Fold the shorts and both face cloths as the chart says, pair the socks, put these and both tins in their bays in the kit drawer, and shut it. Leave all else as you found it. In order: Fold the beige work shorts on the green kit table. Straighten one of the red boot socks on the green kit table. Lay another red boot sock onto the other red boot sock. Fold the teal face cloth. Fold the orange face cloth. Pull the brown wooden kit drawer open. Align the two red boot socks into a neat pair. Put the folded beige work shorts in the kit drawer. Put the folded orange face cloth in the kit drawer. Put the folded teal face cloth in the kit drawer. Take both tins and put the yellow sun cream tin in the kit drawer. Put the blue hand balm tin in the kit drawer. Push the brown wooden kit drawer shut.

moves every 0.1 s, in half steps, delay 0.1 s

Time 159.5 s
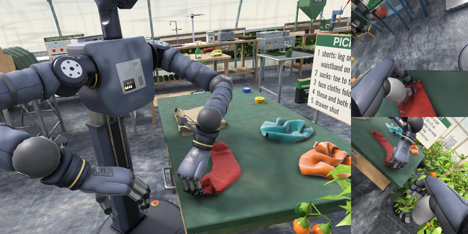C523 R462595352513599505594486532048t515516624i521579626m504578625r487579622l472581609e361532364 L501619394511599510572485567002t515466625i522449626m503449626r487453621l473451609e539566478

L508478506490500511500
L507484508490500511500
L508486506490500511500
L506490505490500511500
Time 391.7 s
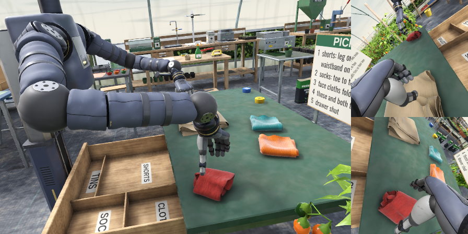C523 R514598396496600492540509591096t515487623i521606624m504606625r488607622l472603603e436532351 L499597516507598480470521593027t515474624i521433625m504432625r487432622l472430609e426548593

R500512504503500499500
R500524504
R500534504504500497500
R500542504505500498500
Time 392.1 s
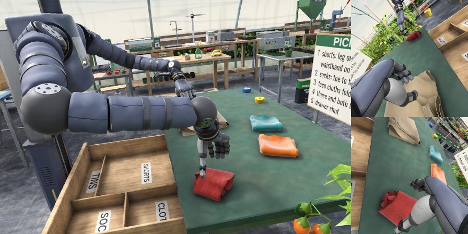C523 R514602397497600493540507591096t515487623i521606624m504606625r488607622l472603603e436533352 L499597516507598480470521593027t515474624i521433625m504432625r487432622l472430609e426548593

R500544504505500498500
R498546504504500497500e505514507
R500544500504500497500
R500542500504500497500
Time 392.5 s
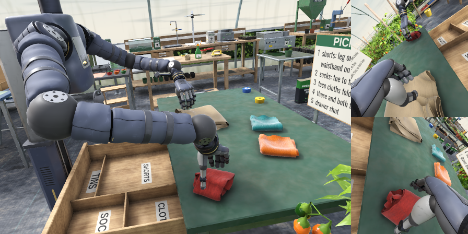C523 R514612398498600497540503591096t515487623i521606624m504606625r488607622l472603603e437537353 L499597516506598480470521593027t515474624i521433625m504432625r487432622l472430609e426548593

R500540500504500497500
R500534500
R500524500503500499500
R498514499
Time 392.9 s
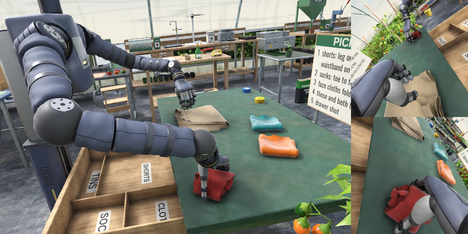C523 R514620398500600499540501591096t515487623i521606624m504606625r488607622l472603603e437542355 L499597516507598480470521593027t515474624i521433625m504432625r487432622l472430609e426548593

hold
hold
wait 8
Rt500507501i500494501m500493500r500493500l500495503
Rt500512501i500488501m500488500r500488500l500490505
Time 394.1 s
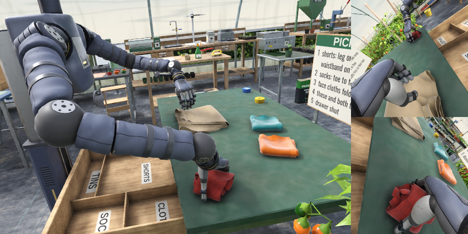C523 R514621398500600500540500591096t515487623i521606624m504606625r488607622l472603603e437543356 L499597516507598480470521593027t515474624i521433625m504432625r487432622l472430609e426548593

Rt500513501i500487501m500488500r500488500l500490505
Rt500513500i500488500m500488500r500488500l500490504
Rt500513500i500489500m500488500r500488500l500489502
Rt500513500i500489500m500488500r500488500l500489501
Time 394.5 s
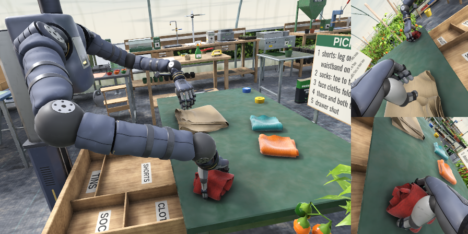C523 R514621398500600500540500591074t515502624i521591626m504592625r488592622l472592608e437543356 L499597516507598480470521593027t515474624i521433625m504432625r487432622l472430609e426548593

Rt500512500i500489500m500488500r500488500l500490500
Rt500505500i500498500m500499500r500495500l500498500
Rt500512498i500494499m500498499r500496500l500498500
Rt501520497i500490499m500495499r500496500l500497500
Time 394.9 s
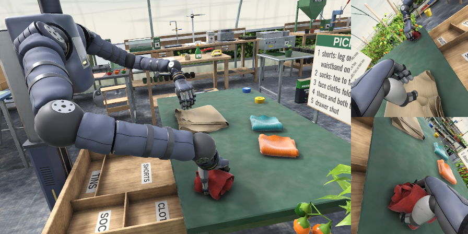C523 R514621398500600500540500591048t515515624i521579626m504579625r488578622l472579610e437543356 L499597516507598480470521593027t515474624i521433625m504432625r487432622l472430609e426548593

Rt501519496
Rt501514498i500491499m500493500r500494500l500495500
Rt500505499m500494499r500493500l500493500
Rt500499501i500497500m500496500r500493500l500493500
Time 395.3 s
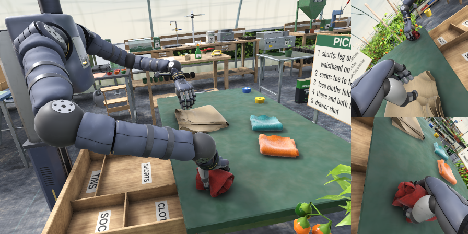C523 R514621398500600500540500591023t516534621i521569625m504574624r488574622l472576610e437543356 L499597516507598480470521593027t515474624i521433625m504432625r487432622l472430609e426548593

Rt499496501i500499500m500497500r500494500l500494500
Rt499496502i500500501
Rt499496501
Rm500499501r500498500l501498500
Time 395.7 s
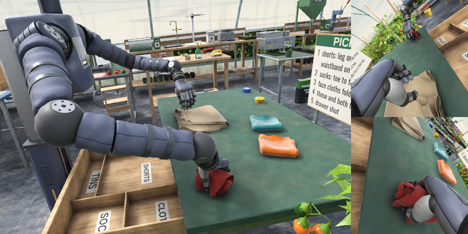C523 R514621398500600500540500591024t515529623i521568625m504570624r488566622l472568610e437543356 L499597516507598480470521593027t515474624i521433625m504432625r487432622l472430609e426548593

Rr500498500
Rt500499501
Rl500499500
Rm500499500r500498500
Rt500501500l500498500
Rm500499500
Ri500499500m500499500
Rr500499500
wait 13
R500486500
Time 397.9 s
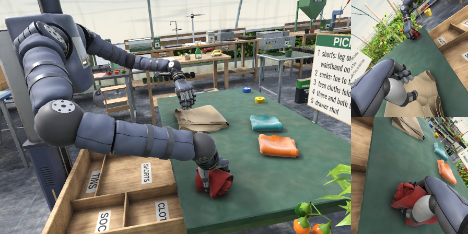C523 R514621398500600500540500591025t515527624i521567625m504568625r488563622l473564610e437543356 L499597516507598480470521593027t515474624i521433625m504432625r487432622l472430609e426548593

R500470500497502501500
R497452501495504502500
R493444505494506504500r500499500
R487458507494512504500
